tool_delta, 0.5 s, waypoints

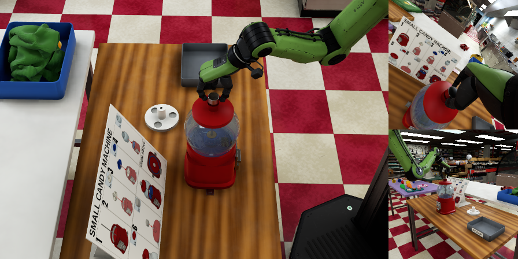R 60 1082 1012, 0 100 0, -100 0 6, 19, tips 16 23 125, 15 70 125, 7 45 69, -10 41 62. Base. Camera 1406, 1 77 64, 100 -1 0

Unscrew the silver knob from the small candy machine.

R500500500500500500482t495516497i505485498m500500499r500500500 B500500500
